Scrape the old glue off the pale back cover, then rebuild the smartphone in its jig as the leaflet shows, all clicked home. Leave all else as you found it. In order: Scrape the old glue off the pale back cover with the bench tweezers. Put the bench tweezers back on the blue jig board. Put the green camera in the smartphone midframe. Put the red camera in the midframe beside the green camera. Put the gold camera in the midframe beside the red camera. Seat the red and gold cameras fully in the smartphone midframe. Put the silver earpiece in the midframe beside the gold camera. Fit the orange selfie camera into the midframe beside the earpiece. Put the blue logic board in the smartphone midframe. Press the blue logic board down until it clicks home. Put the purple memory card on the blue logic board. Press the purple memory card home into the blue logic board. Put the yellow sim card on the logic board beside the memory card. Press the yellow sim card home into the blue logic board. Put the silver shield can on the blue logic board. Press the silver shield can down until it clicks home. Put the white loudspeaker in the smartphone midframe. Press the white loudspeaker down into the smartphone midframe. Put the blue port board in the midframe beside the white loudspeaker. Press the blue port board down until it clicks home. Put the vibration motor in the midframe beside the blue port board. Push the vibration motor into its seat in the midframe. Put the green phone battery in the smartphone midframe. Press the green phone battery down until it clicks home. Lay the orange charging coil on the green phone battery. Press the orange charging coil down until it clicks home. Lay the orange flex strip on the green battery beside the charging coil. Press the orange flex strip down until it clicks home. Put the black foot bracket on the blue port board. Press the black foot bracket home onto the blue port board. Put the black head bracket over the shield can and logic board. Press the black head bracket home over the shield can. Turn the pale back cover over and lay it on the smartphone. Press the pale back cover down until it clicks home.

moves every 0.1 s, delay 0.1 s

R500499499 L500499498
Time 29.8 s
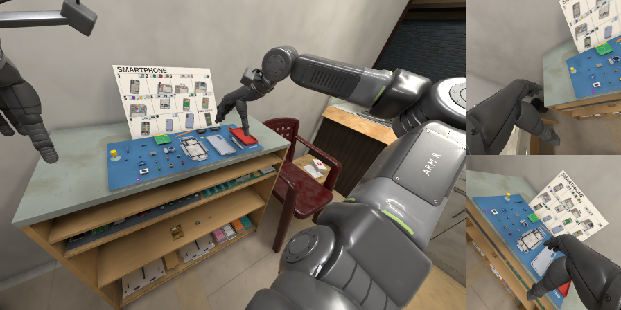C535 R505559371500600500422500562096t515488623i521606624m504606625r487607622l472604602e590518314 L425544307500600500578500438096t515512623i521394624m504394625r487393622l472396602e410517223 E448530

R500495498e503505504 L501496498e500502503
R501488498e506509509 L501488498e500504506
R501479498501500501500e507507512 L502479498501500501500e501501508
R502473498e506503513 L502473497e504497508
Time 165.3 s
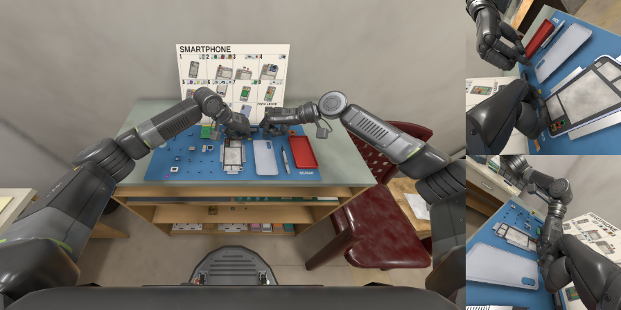C552 R528608353467594509409466524000t521545580i517548625m506544575r490540566l477539560e613576285 L504622362493597523400495492000t518464607i519447607m507457567r490459560l479460554e421582306 E500550

L499501498
Lt500496498i500501500
Lt500499499
Lt500501500i500499500
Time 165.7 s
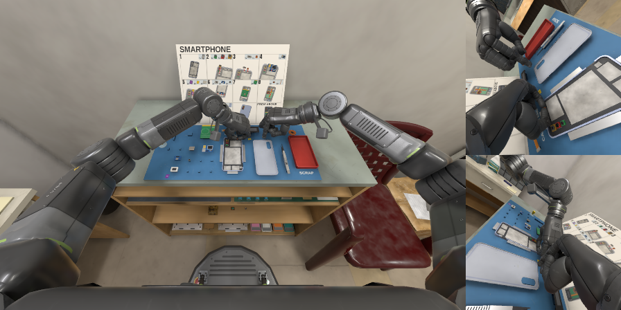C552 R528608353467594509409466524000t521545580i517548625m506544575r490540566l477539560e613576285 L504622362493597523400495493000t518464607i519447607m507456566r490458559l478460554e421583306 E500550

Lt500502500i500498500
Lt500502500i500497500
Lt500503500i499496501
Lt500503500i499495501
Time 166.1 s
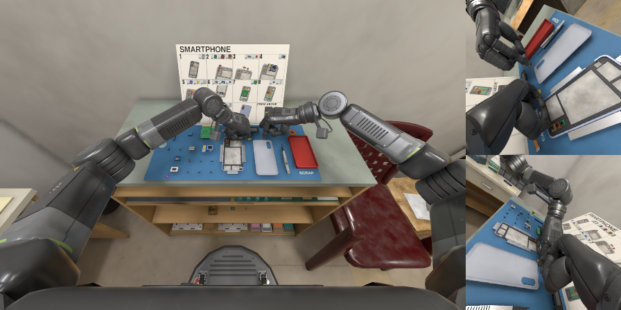C552 R528608353467594509409466524000t521545580i517548625m506544575r490540566l477539560e613576285 L503622362493597523400495493000t518466607i519446606m507456567r490458559l478460554e421583306 E500550

Lt500501500i499495501
L499498499t500501500i499493502r500500501
L498488498t500506501i498486502m500501503r500500502l500501502e497491502
L496477498500498500500t499511500i497479501m500502504l501502503
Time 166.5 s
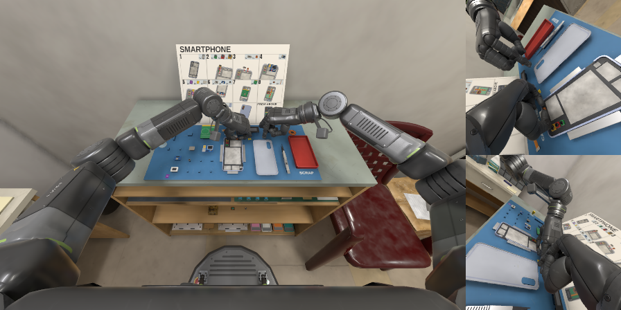C552 R528608354467594509409466524000t521545580i517548625m506544575r490540566l477539560e613576285 L503622362493597523400495493004t518468607i518441606m507456567r490458560l478460554e421583306 E500550

L491477496499489498500t499511500i497481500m499500506r500500502
L485487493498477496500t499507500i499493500m499500505r500500502l501501502
L481496491498470495500t499503499i500502500r500500502l500500502
L479498491498468495500r500500502
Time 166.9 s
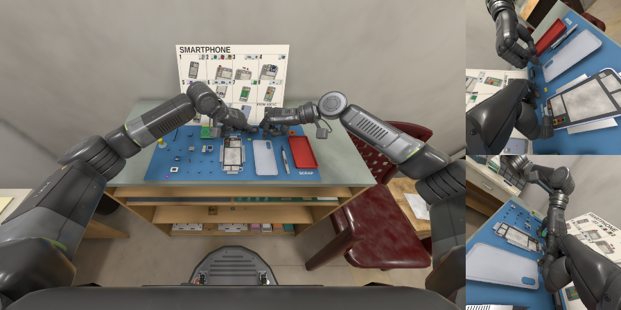C552 R528608353467594509409466524000t521545580i517548625m506544575r490540566l477539560e613577285 L499616360492598519404498473025t517479607i516423607m506457573r490458562l479462557e416580305 E500550

L479499491498468495500r500500502
L479500491498467495500l500499501
L479499490498467495500r500501501
L478499490497467495500r500501501
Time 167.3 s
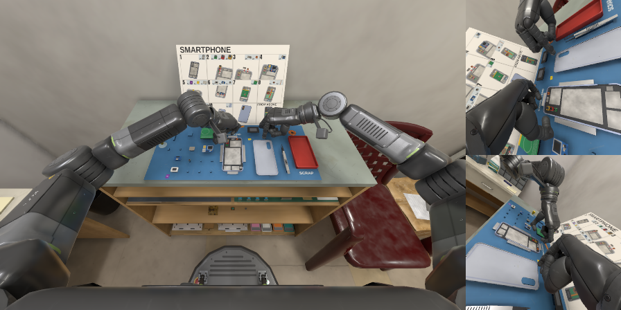C552 R528608354467594509409466524000t521545580i517548625m506544575r490540566l477539560e613577285 L491616357492599513425502434023t516480606i516426607m506457574r490458564l478461559e409583301 E500550

L478499490497468495500l501500501
L478499491498468495500r500501501
L478499491498468495500
L478499491497467495500
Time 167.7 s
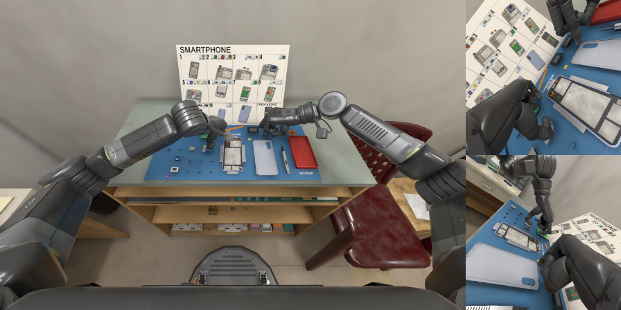C552 R528608354467594509409466524000t521545580i517548625m506544575r490540566l477539560e613577285 L483615353495600507460504408023t516480606i516426607m506457574r490460566l479461560e406587297 E500550

L479500490497468495500e501506497
L481501491498470496500
L486506493498479497500
L492511496499488499500
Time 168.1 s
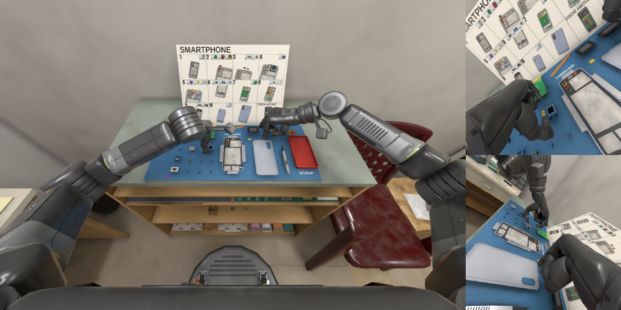C552 R528608354467594509409466524000t521545580i517548625m506544575r490540566l477539560e613577285 L475616350499600503501503400023t516480606i516426607m506457574r490460566l479461560e405591295 E500550

L497510498499496500500
hold
hold
L499499499500500500500
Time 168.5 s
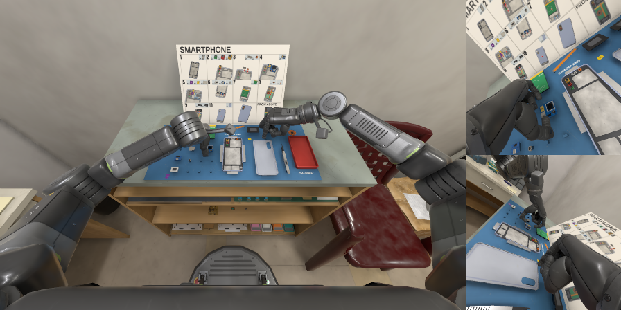C552 R528608354467594509409466524000t521545580i517548625m506544575r490540566l477539560e613577285 L474619349500600502508502400023t516480606i516426607m506457574r490460566l479461560e406593294 E500550

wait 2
L502492500501504501500
L506486501502509503500t500499500i500502500
L512487504505518506500t501493500i501508500
L517494505506525508500t501489500i501512500
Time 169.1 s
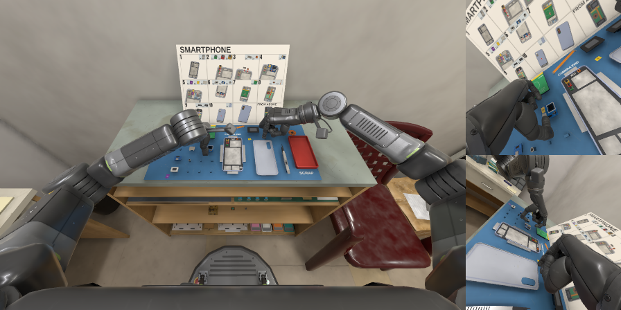C552 R528608354467594509409466524000t521545580i517548625m506544575r490540566l477539560e613577285 L475617350498600503503503400023t516480606i516427607m506457574r490460566l479461560e406591295 E500550

L518499507507528509500t501489500i501512500
L518499507507529509500i501505500
L518500507507529509500t501496500i501504500e498489505
L518499506507529509500i500501500
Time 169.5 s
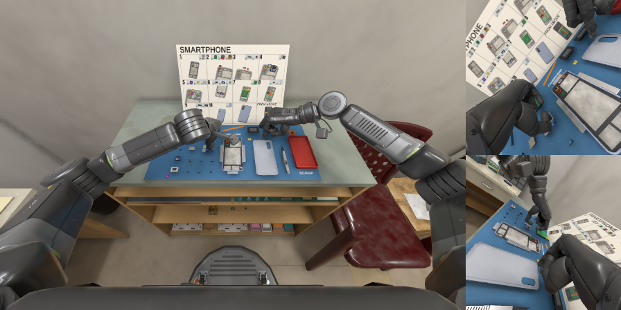C552 R528608354467594509409466524000t521545580i517548625m506544575r490540566l477539560e613577285 L482615353489598514467509406006t517468606i518438608m506457574r490460566l479461560e406588297 E500550

L518499506507529509500t500505500i500504499m500500499r500500499l500500499
L518499506507529509500t500503500i500501500m500500501r500500501l500500499
L517499507507529509500t499500500r500500501l500499500
L517500507507529509500t500497499i500501499m500499500r500500499l500500499
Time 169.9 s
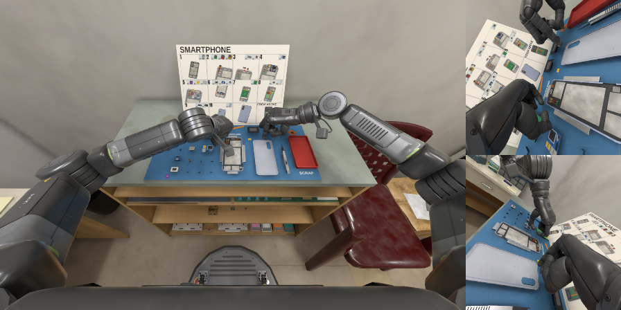C552 R528608354467594509409466524000t521545580i517548625m506544575r490540566l477539560e613577285 L489615356485595528432510428006t518470606i518441607m506457573r490460565l479461559e406584299 E500550

L517499507507529508500t500499500i500501500m500499500r500499500l500500501
L517500506507529509500t500499500r500500499
L517499506507530509500t500498499i500503499m500500499r500500499l500500499
L517499506507529509500t500499500i500501500m500500501r500501500l501500500e507483510
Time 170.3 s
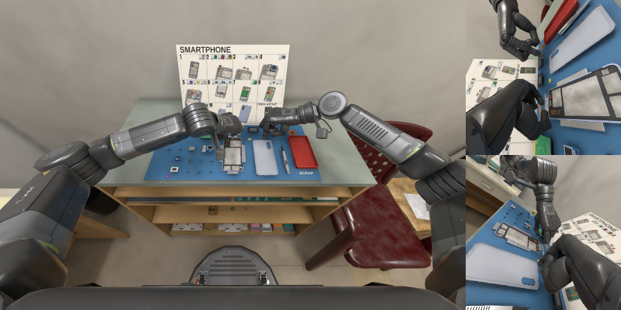C552 R528608354467594509409466524000t521545580i517548625m506544575r490540566l477539560e613577285 L496615360487590542408505461004t517468606i518441608m506456574r490459566l478461560e408580302 E500550

L514500506506526508500t500497499i500502499m500500499r500500499l501500499e507484509
L511502505506522506500t500499501i500498501m500500501r500500501l500500501
L506506502503513504500
L502509500
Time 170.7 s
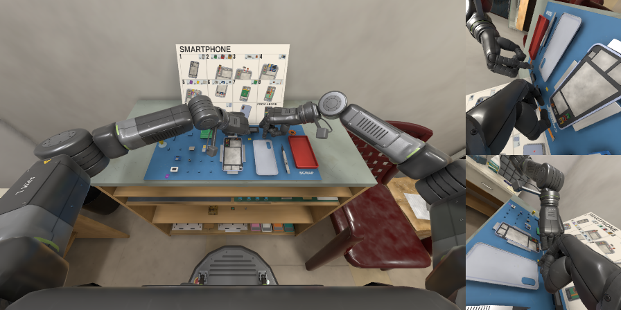C552 R528608353467594509409466524000t521545580i517548625m506544575r490540566l477539560e613576285 L502616363494584553400496496001t517465605i518442607m506457573r490460565l479461559e411574305 E500550

L500507499500501500500
hold
hold
hold
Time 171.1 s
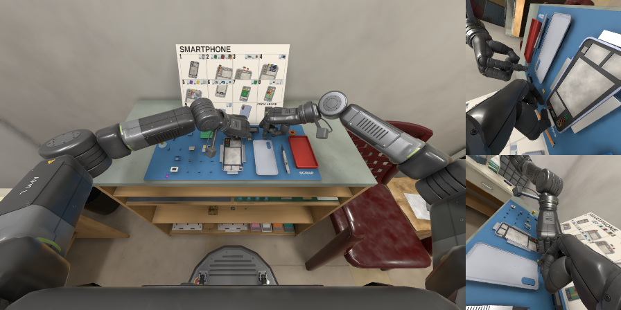C552 R528608353467594509409466524000t521545580i517548625m506544575r490540566l477539560e613576285 L503618363496584554400495501002t517465606i519440608m506457574r490460566l478461560e411575305 E500550

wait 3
L500502499
L500505499
L500506499
L499505500
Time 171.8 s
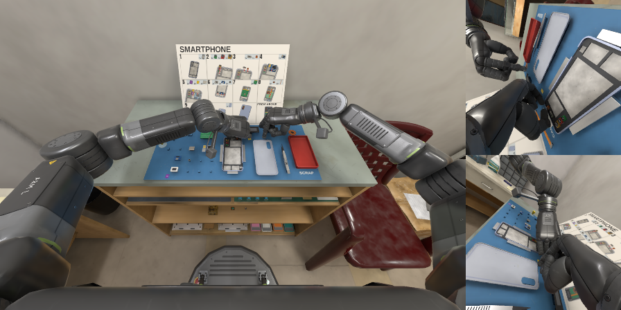C552 R528608353467594509409466524000t521545580i517548625m506544575r490540566l477539560e613576285 L503620363496584554400495500002t517465606i519440608m506457574r490460566l478461560e412575305 E500550

hold
hold
L499500499t500498500i500502500
Lt500496500i500505500
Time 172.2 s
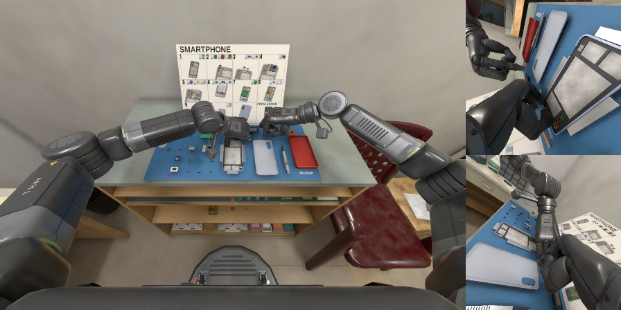C552 R528608354467594509409466524000t521545580i517548625m506544575r490540566l477539560e613576285 L503621364496584554400495500001t517465606i519441608m506457574r490460566l478461560e412576305 E500550

Lt500496500
Lt500497500i500504500
Li501504500
Lt500503500i500501500
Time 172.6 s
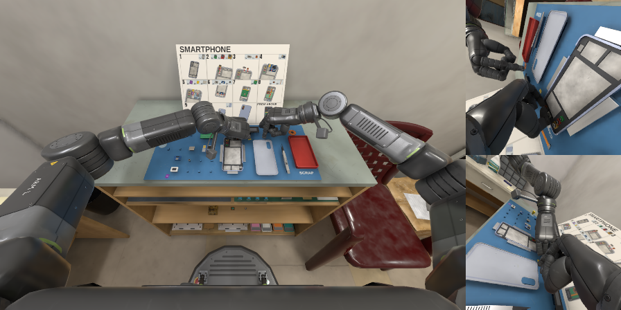C552 R528608354467594509409466524000t521545580i517548625m506544575r490540566l477539560e613576285 L503621363496584554400495500000t517462607i519445608m506457574r490460566l478461560e412576305 E500550

Lt500501499i500502499m500500498r500500498l501500498
Lm500500497r500500497
Lt500497499i500503499m500500497l501500497
L498499499m500500497r500500497
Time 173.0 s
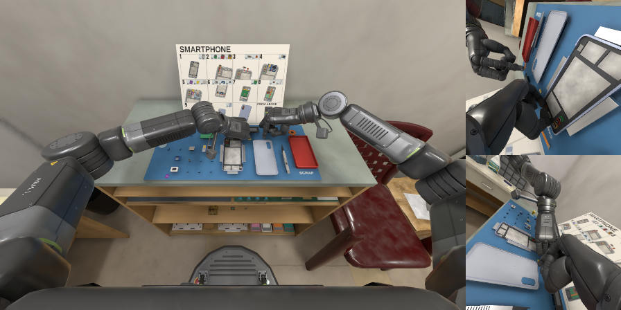C552 R528608354467594509409466524000t521545580i517548625m506544575r490540566l477539560e613576285 L503621363496584554400495500000t517463606i519446607m506457572r490460564l479461558e412576305 E500550

Lm500500497r500499498l500499498
L497499499r500499498
Lt501498499l500499499
hold
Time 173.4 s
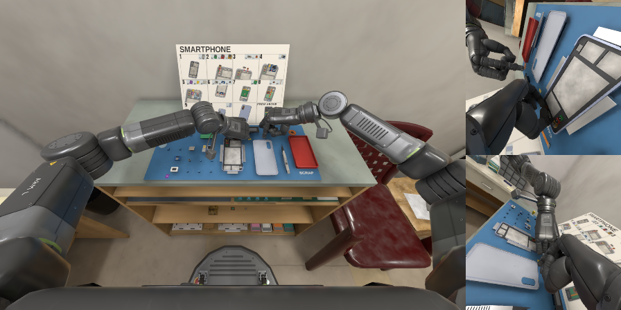C552 R528608354467594509409466524000t521545580i517548625m506544575r490540566l477539560e613576285 L503621363496584554400495500000t517462606i519446608m506456569r490459561l479460556e411576305 E500550

hold
hold
Li500502499
Lt500499500i500501500
L500499499t500501500i500499500
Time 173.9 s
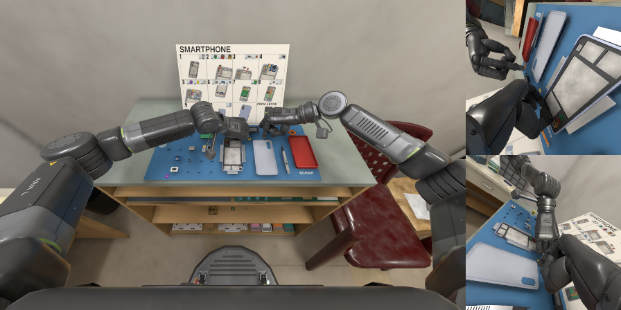C552 R528608354467594509409466524000t521545580i517548625m506544575r490540566l477539560e613576285 L503621363496584554400495500000t517462606i519446608m506457568r490459561l479460555e411576305 E500550

Lt500502500i500498500
Lt500503500i500497500
Lt500503500i499497500
Li499496500
